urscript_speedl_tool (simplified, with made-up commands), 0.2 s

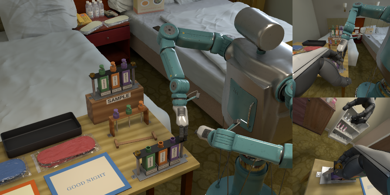R 151 1082 1280, 0 100 0, -2 0 -100, 17, tips 16 30 124, 24 62 126, 6 62 125. L 252 971 1131, 38 77 52, 80 1 -59, 58, tips 15 -10 124, 24 -83 125, 7 -83 125. Base. Camera 1220, -1 56 83, 100 1 0

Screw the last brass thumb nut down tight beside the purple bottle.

right: speedl(in_tool([0.001, -0.002, 0.005, 0.00, 0.00, 0.53]), a=5)
right: rq_move(249)
right: set_thumb([-0.007, -0.013, 0.005])
right: set_index([0.000, 0.000, 0.000])
right: set_middle([-0.001, 0.006, 0.000])
left: speedl(in_tool([0.000, 0.000, 0.000, 0.00, 0.00, 0.00]), a=5)
left: rq_move(100)
left: set_thumb([0.000, 0.000, 0.000])
left: set_index([0.000, 0.000, 0.000])
left: set_middle([0.000, 0.000, 0.000])
set_base([0.000, 0.000, 0.00])
